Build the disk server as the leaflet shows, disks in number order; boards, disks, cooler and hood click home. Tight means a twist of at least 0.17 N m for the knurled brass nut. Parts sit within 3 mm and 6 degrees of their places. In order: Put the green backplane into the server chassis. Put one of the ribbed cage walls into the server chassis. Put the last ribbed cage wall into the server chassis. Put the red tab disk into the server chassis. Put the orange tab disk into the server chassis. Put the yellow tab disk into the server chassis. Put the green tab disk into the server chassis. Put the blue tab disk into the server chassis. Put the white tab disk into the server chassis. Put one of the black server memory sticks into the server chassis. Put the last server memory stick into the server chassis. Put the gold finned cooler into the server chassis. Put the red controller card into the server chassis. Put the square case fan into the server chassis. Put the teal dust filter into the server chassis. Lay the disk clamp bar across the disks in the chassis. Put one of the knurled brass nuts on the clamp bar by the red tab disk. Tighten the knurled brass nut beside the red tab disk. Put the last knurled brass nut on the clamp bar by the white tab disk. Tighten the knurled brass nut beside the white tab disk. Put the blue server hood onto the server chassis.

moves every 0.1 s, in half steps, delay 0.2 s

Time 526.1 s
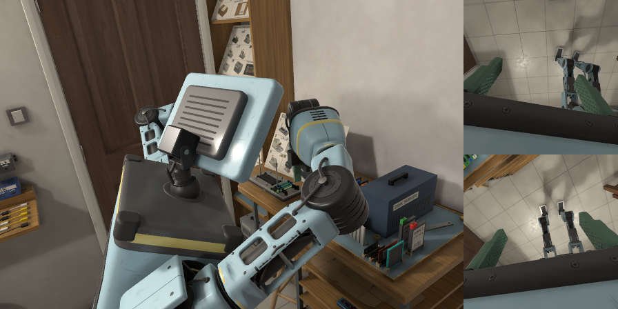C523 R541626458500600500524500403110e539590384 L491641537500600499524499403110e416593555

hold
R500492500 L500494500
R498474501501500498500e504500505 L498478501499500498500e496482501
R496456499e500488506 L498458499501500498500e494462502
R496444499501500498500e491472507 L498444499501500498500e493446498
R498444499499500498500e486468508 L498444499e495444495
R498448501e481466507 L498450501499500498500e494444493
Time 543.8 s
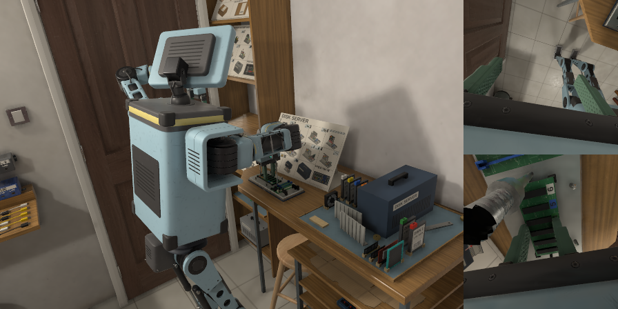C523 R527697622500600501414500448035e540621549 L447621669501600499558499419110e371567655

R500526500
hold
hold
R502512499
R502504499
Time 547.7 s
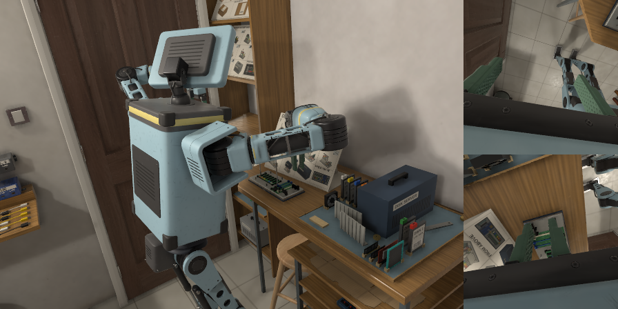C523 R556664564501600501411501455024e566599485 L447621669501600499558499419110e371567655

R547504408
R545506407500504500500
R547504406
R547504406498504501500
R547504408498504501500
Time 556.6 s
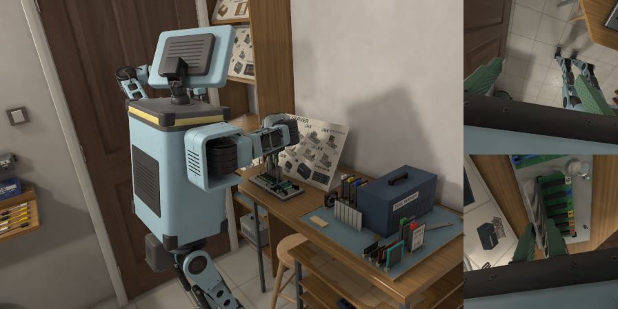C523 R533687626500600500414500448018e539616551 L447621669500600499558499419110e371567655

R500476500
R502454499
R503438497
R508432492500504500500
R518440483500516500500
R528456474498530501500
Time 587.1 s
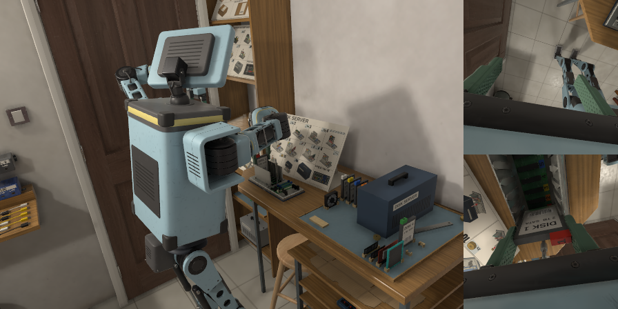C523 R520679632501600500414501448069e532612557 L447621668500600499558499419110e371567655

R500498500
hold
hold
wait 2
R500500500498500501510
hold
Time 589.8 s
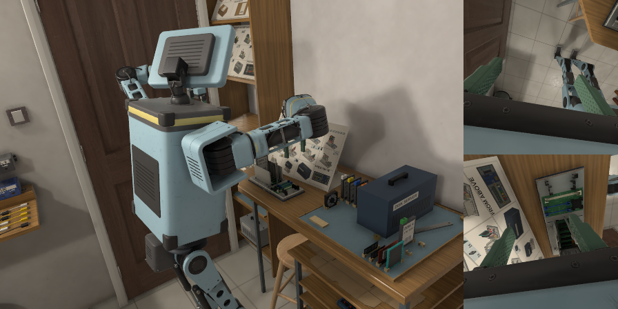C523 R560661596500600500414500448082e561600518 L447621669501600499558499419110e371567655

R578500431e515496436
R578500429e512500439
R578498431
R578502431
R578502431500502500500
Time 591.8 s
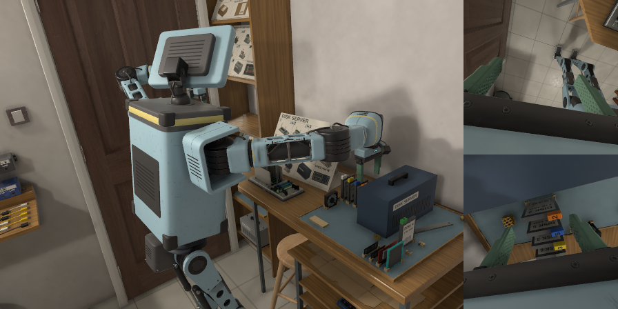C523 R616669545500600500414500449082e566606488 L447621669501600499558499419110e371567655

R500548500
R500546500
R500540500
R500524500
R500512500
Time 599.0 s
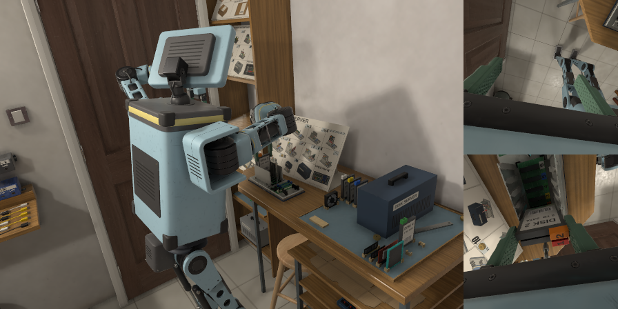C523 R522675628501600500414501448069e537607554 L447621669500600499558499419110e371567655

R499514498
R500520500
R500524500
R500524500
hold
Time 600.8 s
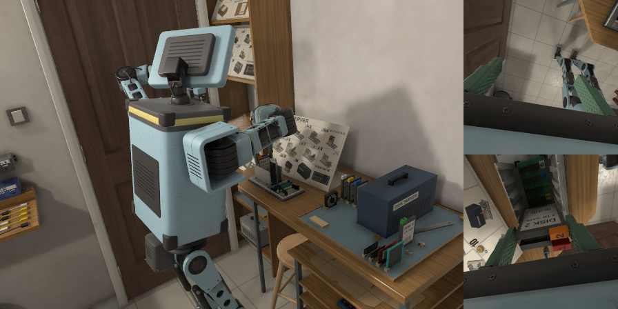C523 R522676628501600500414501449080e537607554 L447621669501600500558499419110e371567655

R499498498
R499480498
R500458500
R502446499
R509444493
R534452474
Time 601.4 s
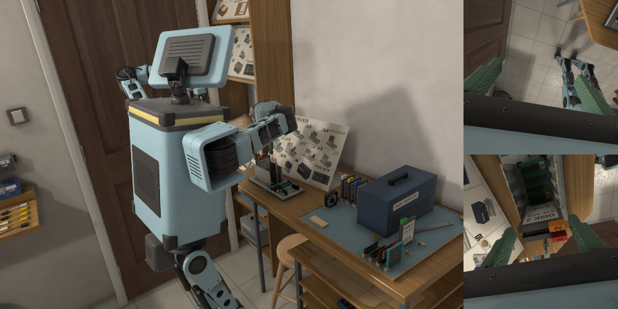C523 R522668627501600500414501449080e538603553 L447621669501600499558499419110e371567655

R560466452
R577484439
R582496436e552488434
R582502436
R580500436
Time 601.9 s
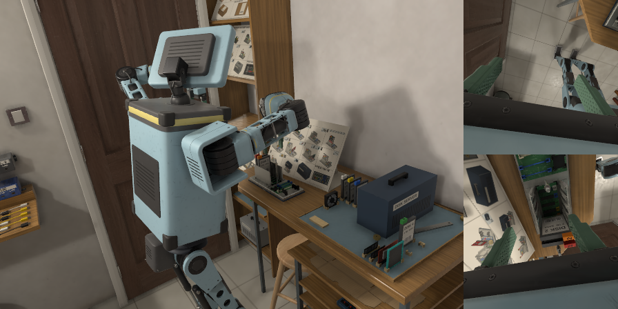C523 R538661615501600500414501449080e549598539 L447621669501600499558499419110e371567655

R579502435
R581502434499502502503
R582502436
R582500436
R582500436
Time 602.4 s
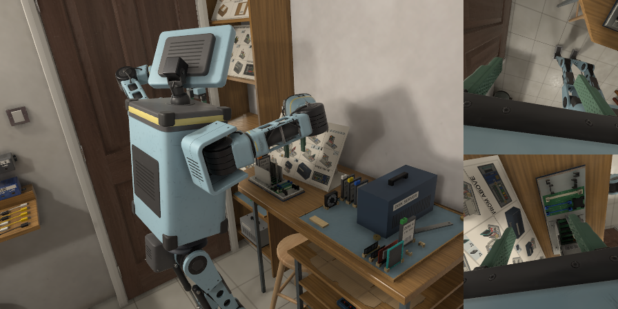C523 R560661597500600500414500449083e560598521 L447621669501600499558499419110e371567655

R582500436
R582500436
R582500436e511498449
R582502436e508498454
R580500436
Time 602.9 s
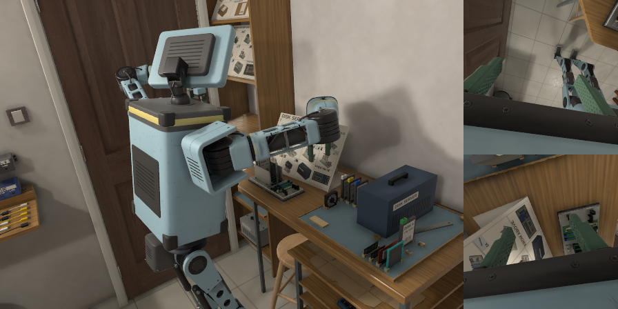C523 R583661579500600500414500449083e564599505 L447621669501600499558499419110e371567655

R580500436
R578502437
R566510447
R550518461
R528532480
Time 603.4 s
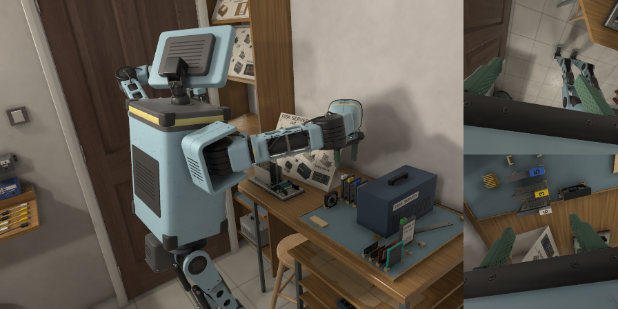C523 R604662563500600500414500449083e566601496 L447621669501600499558499419110e371567655

R512540490
R503528497
hold
R500500500
hold
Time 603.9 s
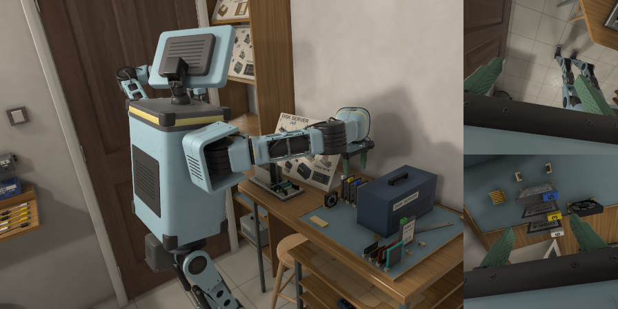C523 R608669560500600500414500449083e566604496 L447621669500600499558499419110e371567655

R500504500
R500518500
R500534500
R500542500
R500544500
R500542500
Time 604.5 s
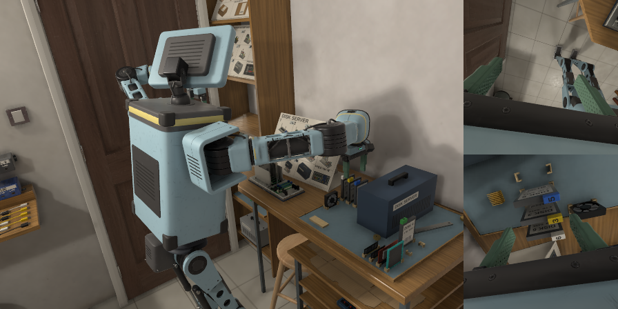C523 R608674559500600500414500449083e566607496 L447621669500600499558499419110e371567655

R500540500
R501530502
R500520500
R500508500
R500502500
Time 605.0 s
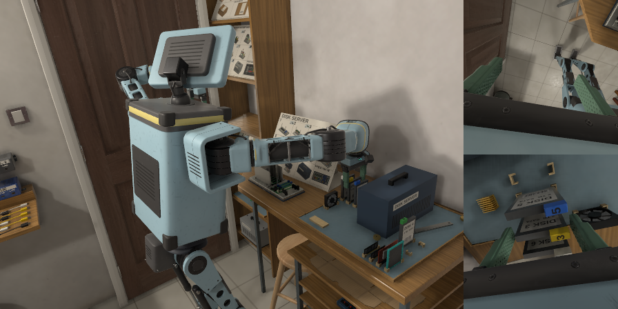C523 R608684560500600500414500449083e566612498 L447621669500600499558499419110e371567655

R500500500500500500460
R500500500500500500460
R500500500500500500460
R500500500500500500460
R500498500500500500490
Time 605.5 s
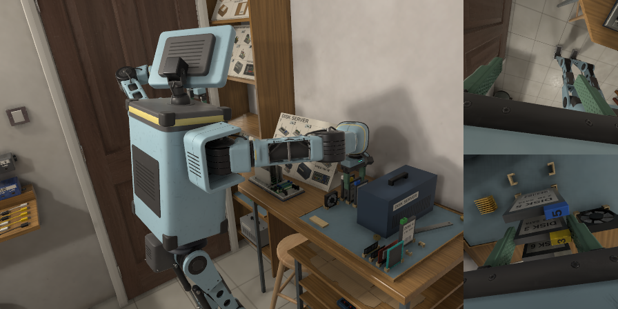C523 R608684559500600500414500449070e566612498 L447621669501600499558499419110e371567655

R500490500500500500490
R500480500502500499490
R500468500
R500460500
R500458500498500501500
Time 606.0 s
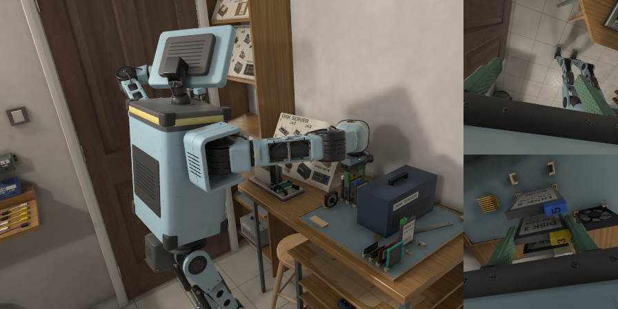C523 R608681559500600500414501449069e566611497 L447621669500600499558499419110e371567655

R500464500e500476500
R500478500e498482501
hold
hold
hold
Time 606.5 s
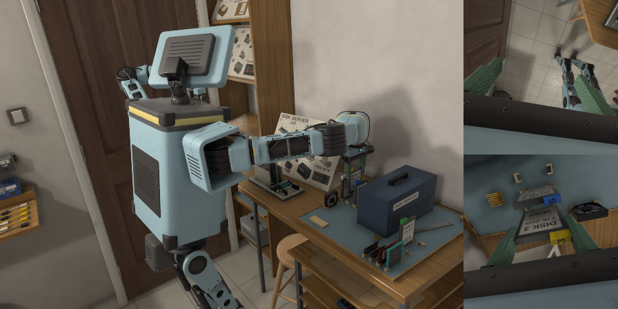C523 R608673559500600500414500449069e566605496 L447621669501600500558499419110e371567655

hold
hold
R500470500
R500438500
R500410500
R495404504
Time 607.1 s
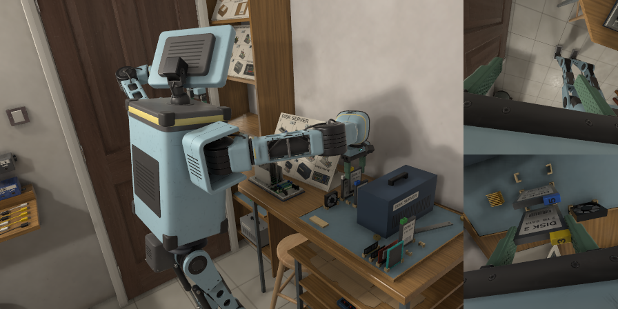C523 R608669559500600500414500449069e566603496 L447621669500600499558499419110e371567655

R472418520
R445444542
R426470556
R418486562
R416494565e493482533
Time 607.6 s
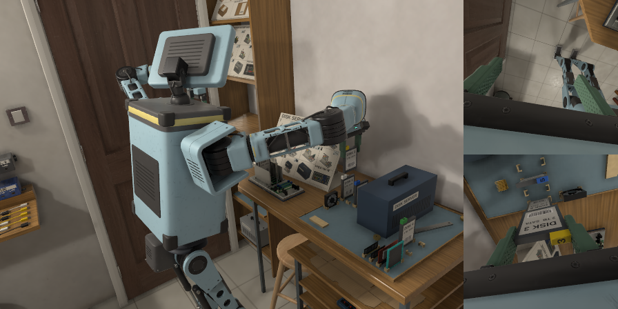C523 R600649566500600500414500449069e565594498 L447621669500600499558499419110e371567655

R416494565e492484539
R416494565
R416494565
R416492565
R416494563
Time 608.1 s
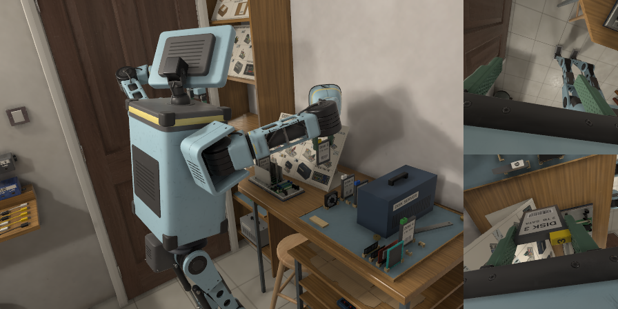C523 R579647581500600500414500449069e563591507 L447621669500600499558499419110e371567655

R416494563
R416494565
R416496565
R416496565e464490566
R416496565e460490567
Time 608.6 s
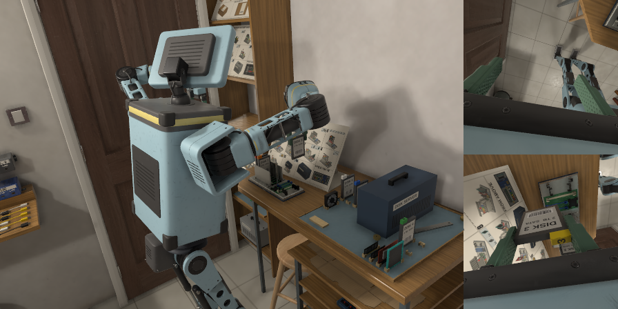C523 R556645599500600500414500449069e558590523 L447621669500600499558499419110e371567655

R418494562e456494566
R419498562e453500565
R427498558502498499500e452500559
R445514540
R468522526
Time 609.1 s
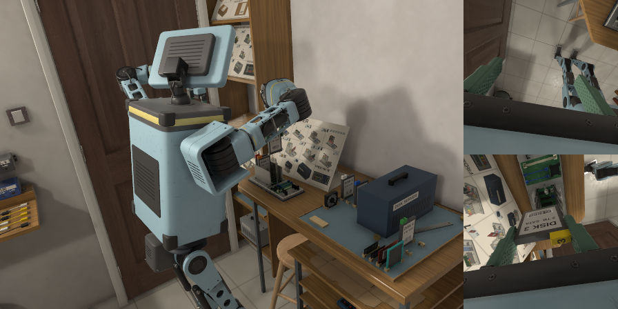C523 R533644617500600500414500449069e546588541 L447621669500600500558499419110e371567655

R487532512501500502500
R495536504
R498538501
R498538501
R500538500
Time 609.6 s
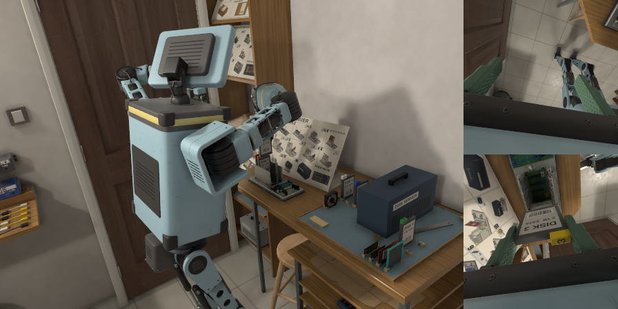C523 R524651623500600500414500449069e541592548 L447621669500600499558499419110e371567655

R500536500
R500520500
R500506500
hold
hold
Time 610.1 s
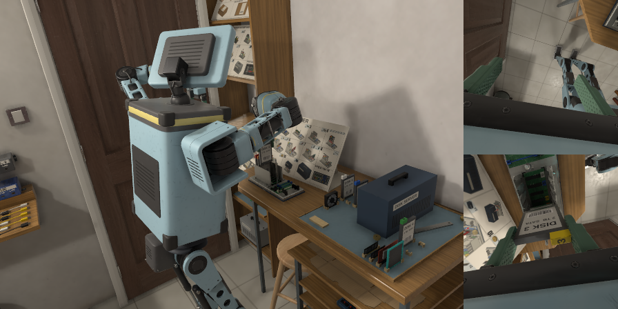C523 R524660623500600500414500448069e541597549 L447621669500600499558499419110e371567655

R502506499
R502512499
R502514499499502498500
R500514500
R498522501
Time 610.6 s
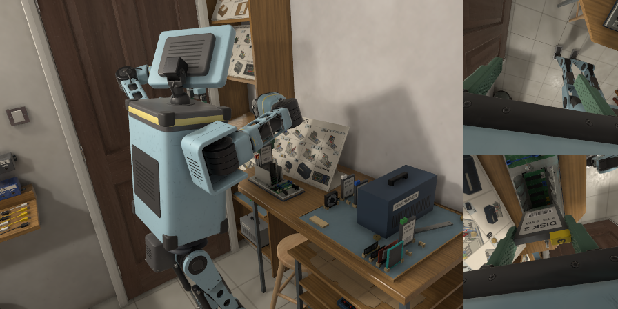C523 R525663623500600500414500449069e541598549 L447621669500600499558499419110e371567655

R498532501
R500542500
R500546500
R500544500
R500538500
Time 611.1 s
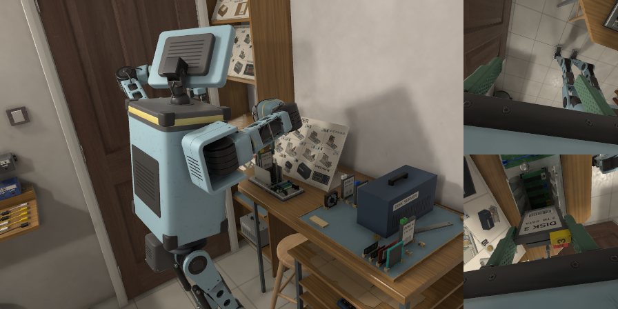C523 R525672623501600500414500449069e541603550 L447621669500600499558499419110e371567655

R500526500
R500518500
R500514500
R500514500
R500520500
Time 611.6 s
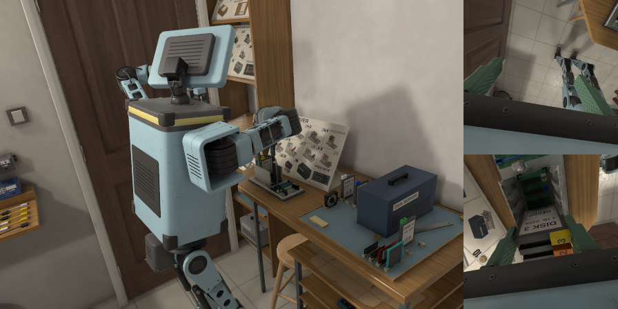C523 R525678623501600500414500449069e541607550 L447621669501600500558499419110e371567655

R500524500
hold
R499524498
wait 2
R499512498
R499504498
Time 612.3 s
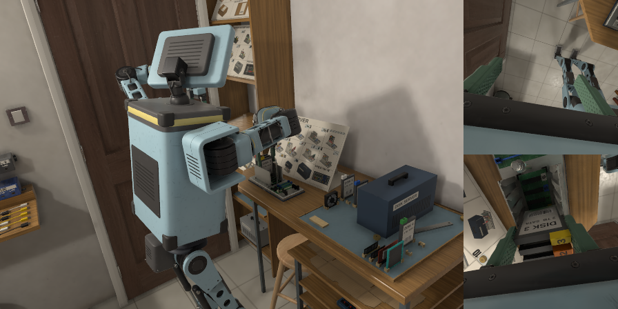C523 R525679623501600500414501449069e540607550 L447621668500600499558499419110e371567655

R499498498
R499496498
R499494498
hold
hold
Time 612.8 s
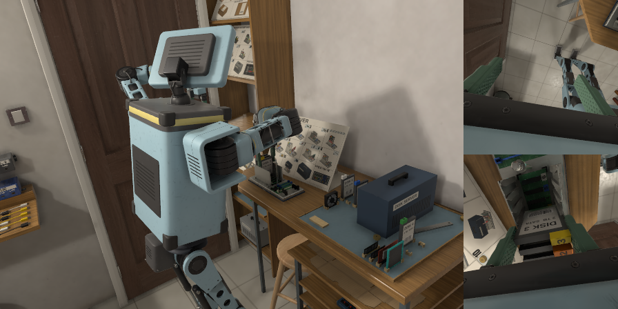C523 R525679623501600500414501449069e541607550 L447621669500600499558499419110e371567655

R499496498
R499498498498498501510
R499500498
hold
hold
R500498500
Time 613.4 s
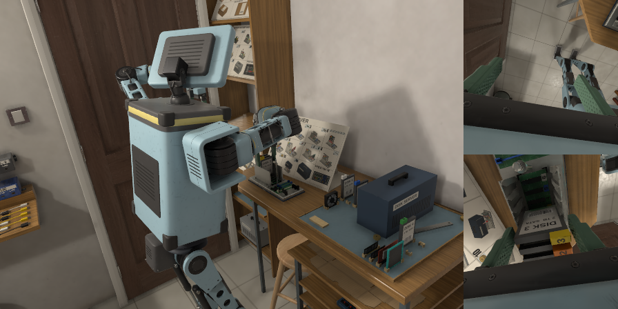C523 R525678623501600500414501449079e541607550 L447621669501600500558499419110e371567655

R500480500
R500458500
R500446500
R503444497
R517446479
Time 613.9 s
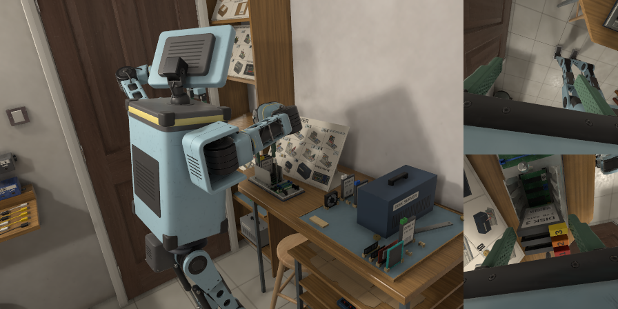C523 R524671623501600500414500449079e541603550 L447621669501600499558499419110e371567655

R531450456
R548468435e549468437
R557488420
R561500413
R562498415
